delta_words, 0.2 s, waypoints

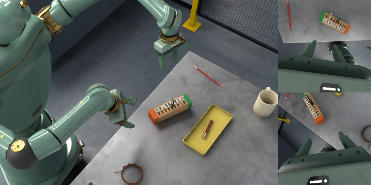R -7 1142 735, 46 85 26, 19 19 -96, 89. L 146 1079 932, 7 99 -13, -77 -3 -64, 54. Camera 1275, 2 81 59, 100 -3 0

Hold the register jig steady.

R right 29 down 28 away 17 tipnear 1 ccw 8 tipright 10 close 3 L right 31 down 24 near 39 tipnear 2 cw 5 tipright 3 close 8
